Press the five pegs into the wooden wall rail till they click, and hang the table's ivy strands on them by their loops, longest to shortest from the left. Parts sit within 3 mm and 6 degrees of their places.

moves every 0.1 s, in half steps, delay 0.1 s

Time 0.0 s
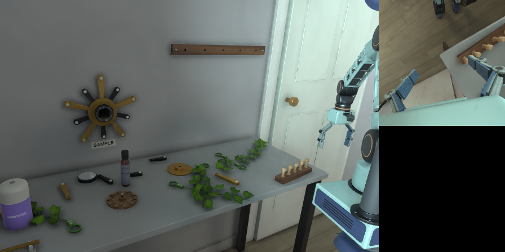C519 R672627554500600500403500475138e659502486

hold
E510502
E532506
E556511
E566513
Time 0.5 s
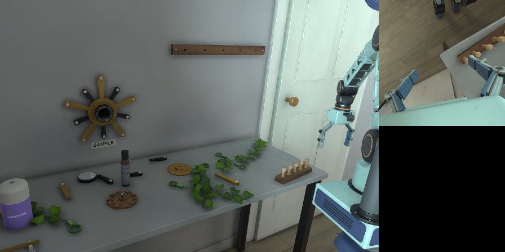C519 R672627554500600500403500475138e659502486

E554510
hold
hold
hold
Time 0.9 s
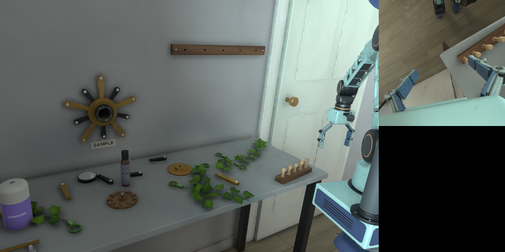C519 R672627554500600500403500475138e659502486

hold
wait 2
R497498498500498500460
R479492492500494500460
R461484486500486500460
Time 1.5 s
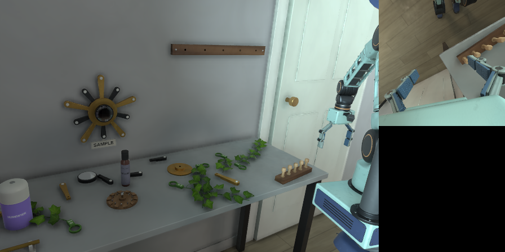C519 R671626553500600500403500474135e659502486

R455480484500476500460
R453480482500466500460
R455480484500464500460
R456480485500464500460
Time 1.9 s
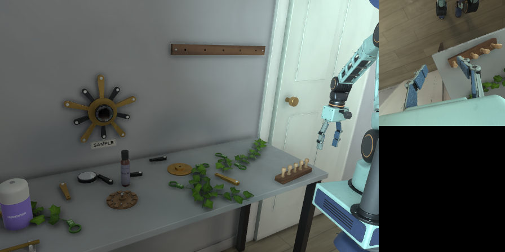C519 R661622550500600500411500455082e656499480

R458482483500462500460
R458482483500462500500
R458482483499464502500
R456482485499464502500
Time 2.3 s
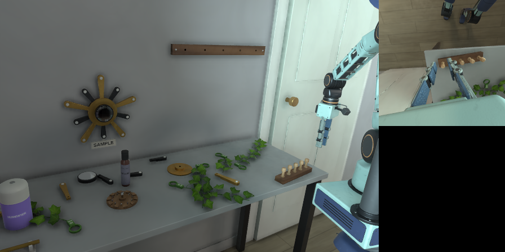C519 R651618546500600500427500431035e654496475

R456484485500462500500
R458484483500464500500
R456486482498464499500
R455486484498464499500
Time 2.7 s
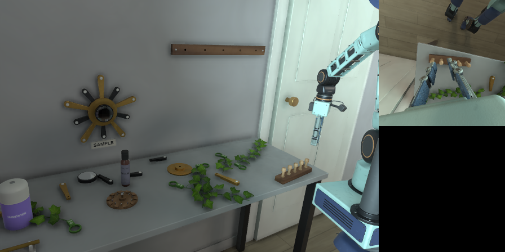C519 R643614543500600500446500416035e651495470

R455488484499462502500
R455490484499462502500
R455492484500464500500
R453494482500464500500
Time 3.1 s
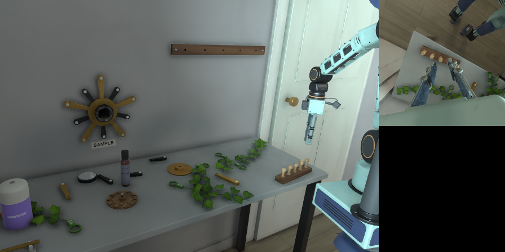C519 R632612539500600500476500403035e649494467

R453498482500464500500
R455502484499462502500
R455508484499462502500
R456514482500464500500
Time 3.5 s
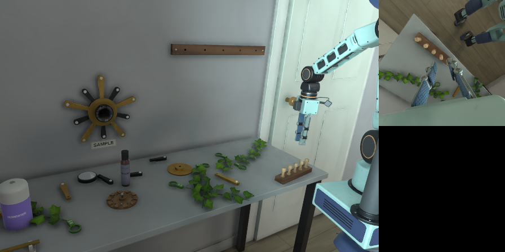C519 R623611536500600500501500400035e648494465

R459520484500464500500
R462526487500462500500
R470536490500462500500
R476542492500464500500
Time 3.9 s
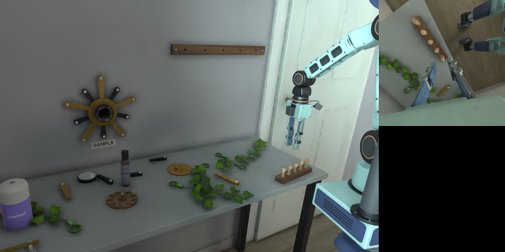C519 R613616532501600500532500405035e646494468

R482548494499464502500
R488550496500466503500
R494552498502476501500
R498550499500486500500
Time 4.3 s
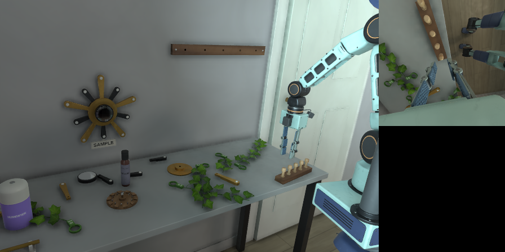C519 R609627530500600500556500417035e645497476

R498532499500494500500
hold
hold
hold
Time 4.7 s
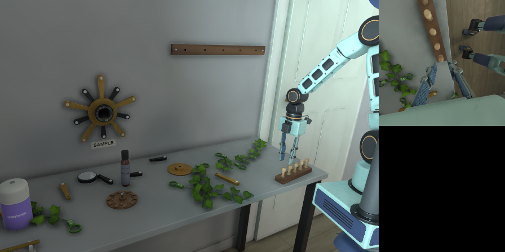C519 R609633530500600500559500420035e645499481

hold
hold
hold
R501522506
R503544510
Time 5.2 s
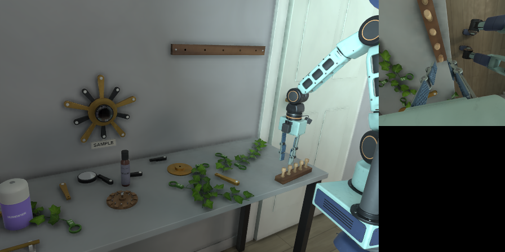C519 R609633530500600500559500419035e645499481

R501552508
R500544503
R500526500
hold
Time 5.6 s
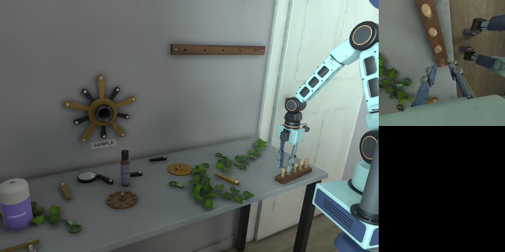C519 R610643532500600500559500419035e643503489

hold
R501498498500500500465
hold
R500500500
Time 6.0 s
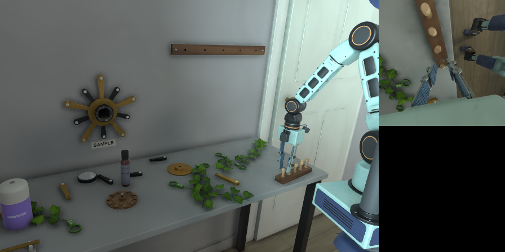C519 R610644532500600500559500419027e643503490

hold
hold
hold
hold
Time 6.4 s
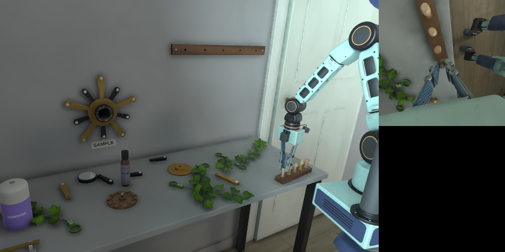C519 R610644532500600500559500419018e643503490

hold
R500482500
R500458500
R493432502503500502500
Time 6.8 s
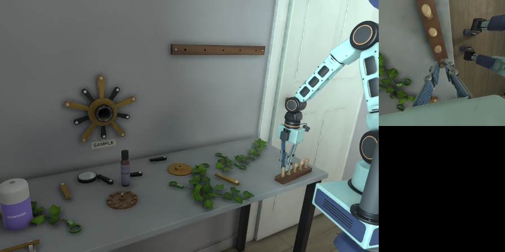C519 R610641532500600500559500419018e643503489

R485414506508500503500
R470406510514500508500
R456406515522500514500
R447408520528500516500
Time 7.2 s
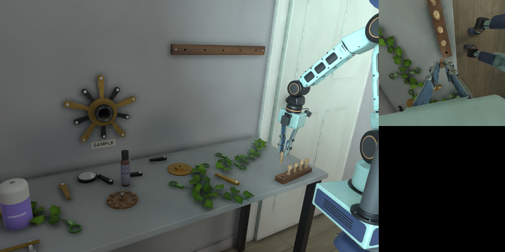C519 R605622533495600509559510420018e645496474

R438412523530500517500
R432418524530498517500
R430420527530500517500
R427424528528500519500
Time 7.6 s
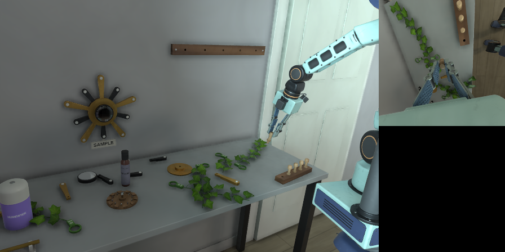C519 R591603539483594531556535425018e645492455

R423426530530500517500
R423430530530500517500
R420430530531498518500
R419430532531500518500
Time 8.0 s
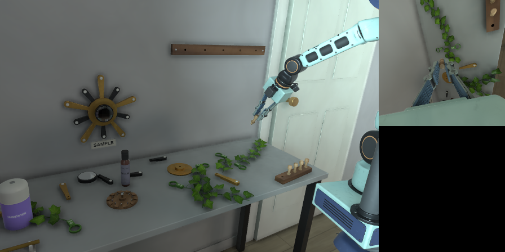C519 R574586545472582550550557435018e644492448

R420434530530500517500
R424436528530500517500
R430438527527500518500
R430436527527500518500
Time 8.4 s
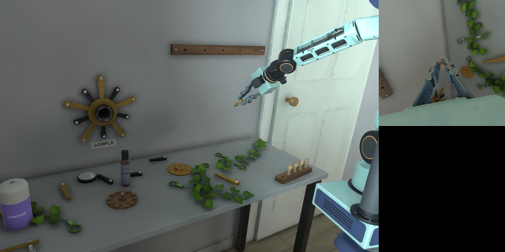C519 R557572552463565566542576450018e643492450

R428436529528500516500
R424434528530498517500
R423430530531498518500
R419426532533500520500
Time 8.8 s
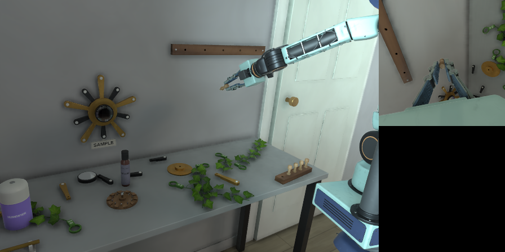C519 R543560557457548576534587464018e641493459

R420426533533500520500
R419428534533498520500
R421430538531498518500e463534580
R423432542530500517500
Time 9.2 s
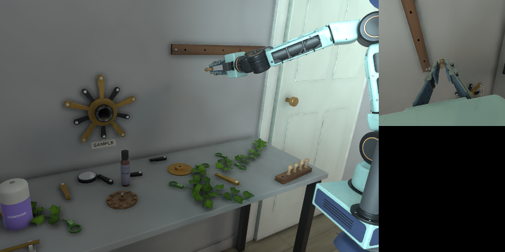C519 R523543565451520585520597489018e635497473

R427434548526500515500
R437446548519500512500
R455462544511500506500
R475478534
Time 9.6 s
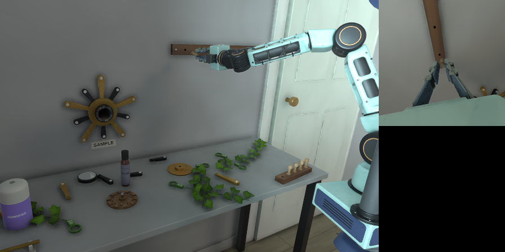C519 R507530575451501587510599504018e625506488

R494492515
hold
R502500501
R499500502500500500500
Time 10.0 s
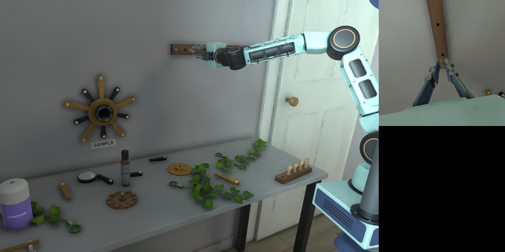C519 R506528578450500587510599506018e622509491

hold
hold
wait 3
R495502516
R489504534
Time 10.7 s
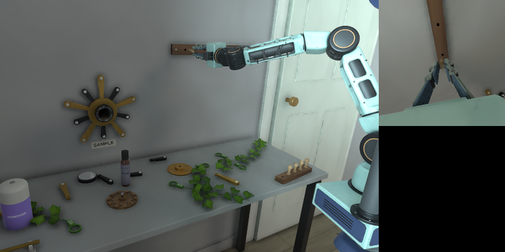C519 R505528578450500587510599506018e622509491

R485506544
R486504539
R487500530
R489500522
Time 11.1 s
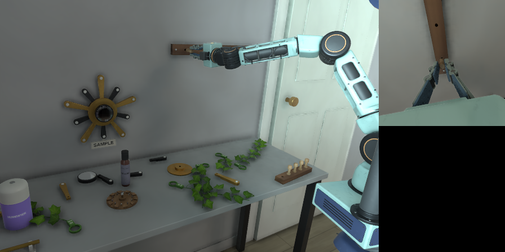C519 R502529586450500587510599505018e619513495

R491500518
R492500517
R493500512
hold
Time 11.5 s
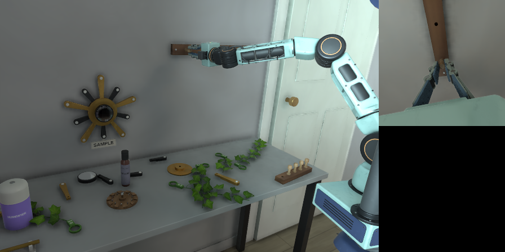C519 R500529590450500587510599505018e616516497

hold
R498504513
R496506522
R496506522
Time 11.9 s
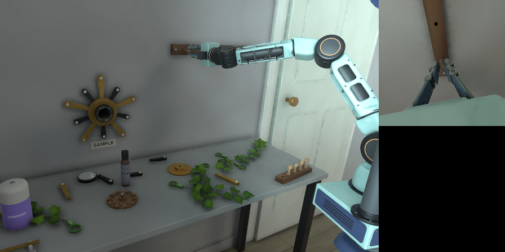C519 R500529591450500587510599506018e616516498

hold
R497506518
hold
R497506518
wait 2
R498508523
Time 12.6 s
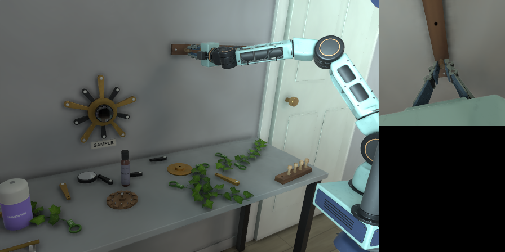C519 R500529591450500587510599506018e616517498

R497510528
R497510528
hold
R497512528
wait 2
R495512534
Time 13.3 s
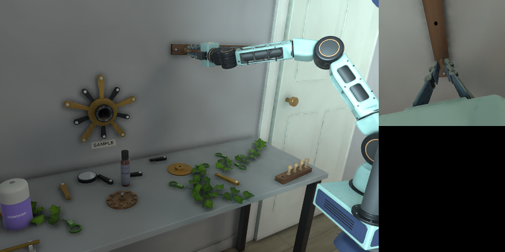C519 R500529592450499586510599506018e615518499

R494514538
R494514538
R495516536
hold
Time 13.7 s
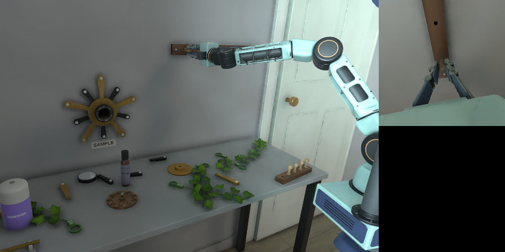C519 R499529593449499586510599507019e615518500

hold
R499508514
R499502504498502499510
R499500502
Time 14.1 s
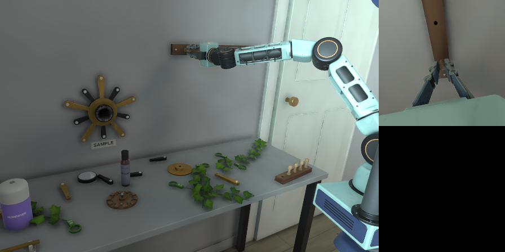C519 R499529593449499586510599507018e615518499

hold
hold
R503498492
R516498472
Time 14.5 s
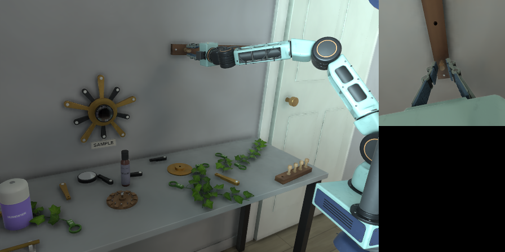C519 R499529593450500587510599506028e615518499

R526500455e532470481
R521498466
hold
R499504502
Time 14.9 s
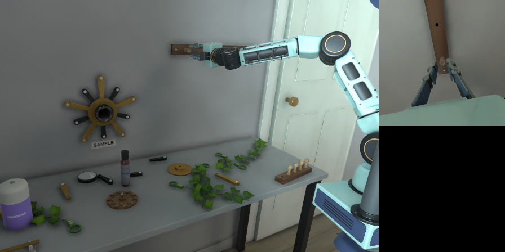C519 R503529586450499586510599506028e619513496

R500502500500500500472
hold
hold
hold
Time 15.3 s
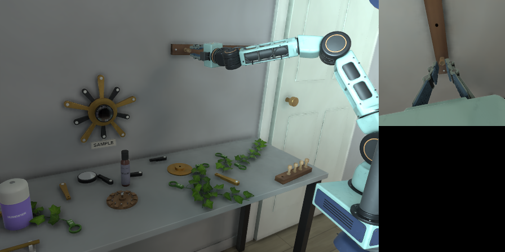C519 R503529586450500587510599506017e619513496

hold
hold
R498500503
R491500516
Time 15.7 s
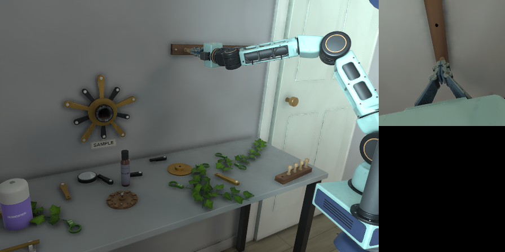C519 R503529586450500587510599506000e619513496

R485500526
R488504526
R494504518
R496508522
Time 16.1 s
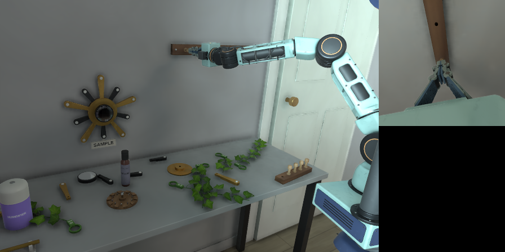C519 R501529590450500587510599506000e617516498

R495510526
R494510528
R493510530
hold
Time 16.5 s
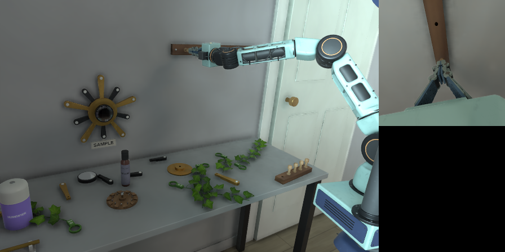C519 R501529590449499586510599507000e617516498

hold
R494514535
R493516540
R493516542
hold
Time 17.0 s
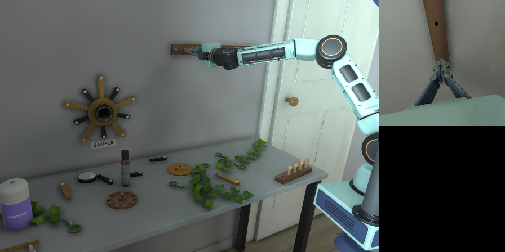C519 R501529590449499586509599507000e617517499

hold
R496510522
R498502503
R502500494
R506500489498502499522
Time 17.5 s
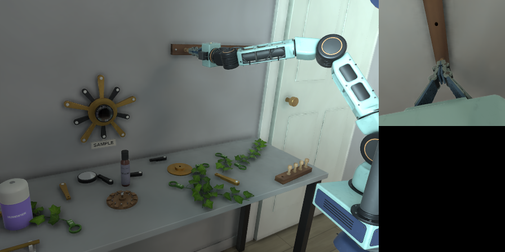C519 R501529590449499586510599506000e617515498

hold
R504498495
hold
R500500500
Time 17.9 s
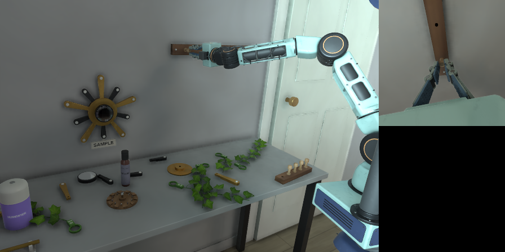C519 R502529588450500587510599506017e618514496

hold
R499500502
R492500514
R486500525
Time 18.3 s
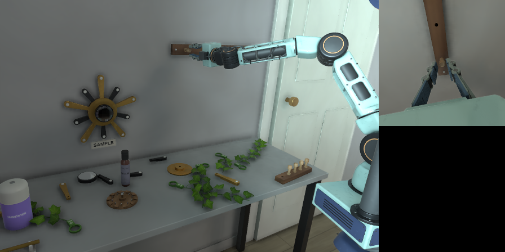C519 R502529588450500587510599506028e618514496

R487502520
R496500509
hold
hold
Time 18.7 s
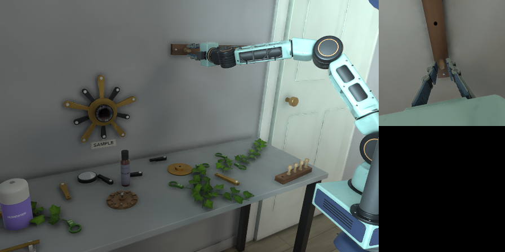C519 R499529592450500587510599506028e615517498

R500502500499500502472
hold
hold
hold
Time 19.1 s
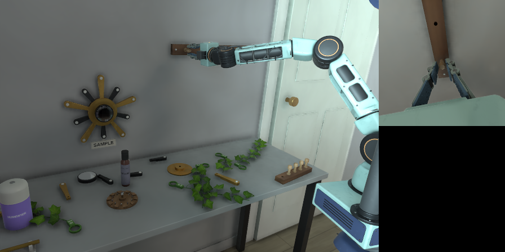C519 R499529592450500587510599505025e615517498

hold
hold
hold
R501500498
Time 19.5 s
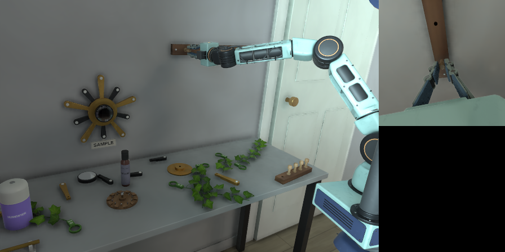C519 R499529592450500587510599505018e615517498

R502500497
hold
hold
R502500497501500498516
hold
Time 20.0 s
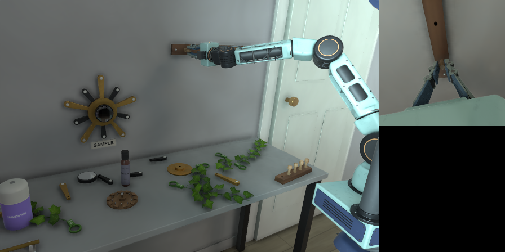C519 R499529592450500587510599505018e615517498

R501500496500500500500
hold
hold
hold
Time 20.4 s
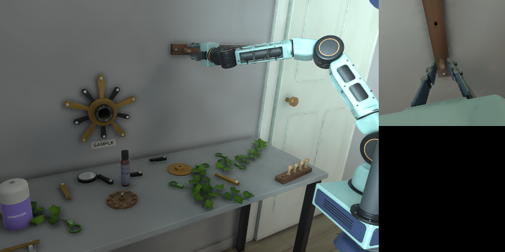C519 R499529591450500587510599506034e616517498

R508500489
R522502467
R544512448497500498500
R563530440492500494500e556452462
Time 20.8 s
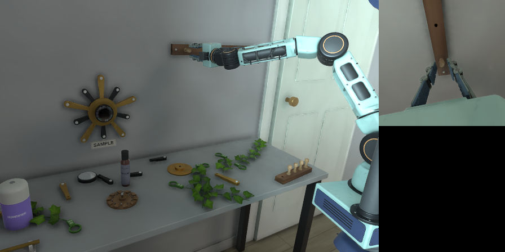C519 R502530588450500587510599506034e618514496

R576546445484500491500
R583556452477500488500
R584562458472502484500
R584566461469502482500
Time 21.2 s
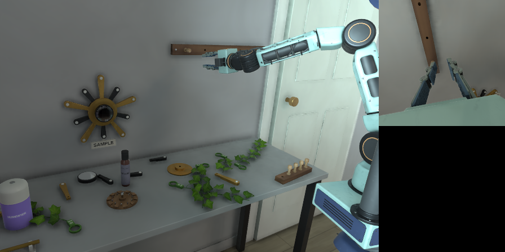C519 R520540575450515586517598493034e631503485

R585570464467500480500
R585570466469500482500
R586570469469502482500
R584570471467502480500
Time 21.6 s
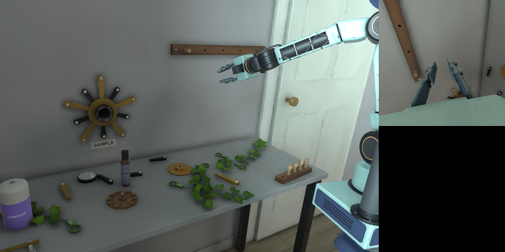C519 R539554567454539580530591472034e640495469

R584570471467500480500
R582568471470500483500
R579568472470500483500
R577566470470500483500
